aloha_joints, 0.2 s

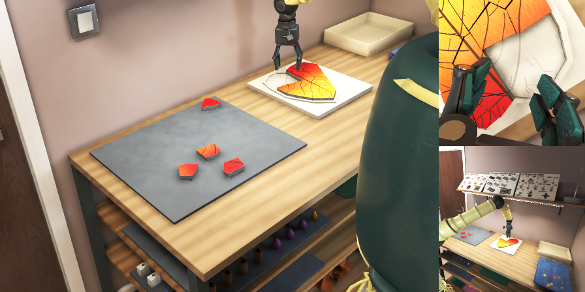R joints 128 34 14 82 -43 -57 70, 820 -482 84, -6 -4 -100, 87 49 -7, 66. Torso joints 596. Base. Camera -217 861 855, 60 -57 -56, -70 -71 -3
[2.234, 0.594, 0.238, 1.428, -0.751, -0.987, 1.222, 0.59, 0.596, 0.000, 0.000, 0.000]

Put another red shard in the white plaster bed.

[2.265, 0.573, 0.282, 1.544, -0.820, -0.948, 1.093, 0.59, 0.595, 0.000, 0.000, -0.001]
